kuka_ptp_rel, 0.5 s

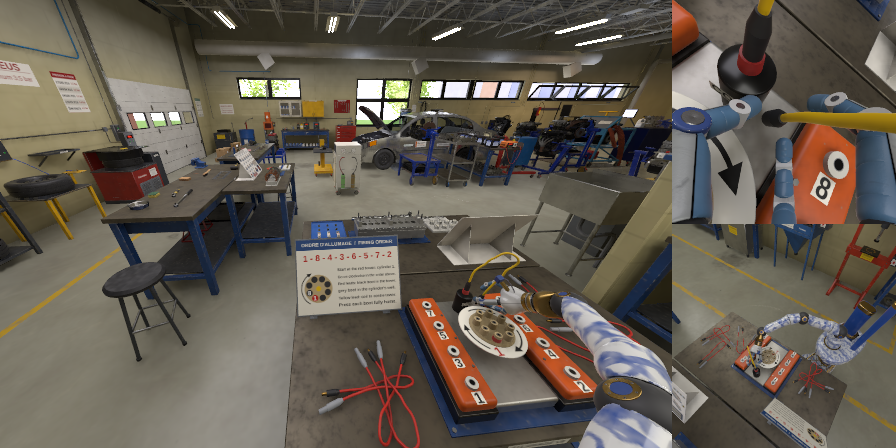R joints 48 70 45 50 10 49 16, 760 -204 130, 63 47 -62, 56 -83 -6, 48, tips 0 -32 146, 28 16 146, -28 16 147. Torso joints 558. Base. Camera 29 174 752, 86 22 -46, 25 -97 0

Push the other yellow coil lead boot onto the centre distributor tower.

PTP_REL {A1 0.85, A2 -0.78, A3 0.43, A4 1.75, A5 0.17, A6 -1.06, A7 -0.70}
GRIP(48.0)
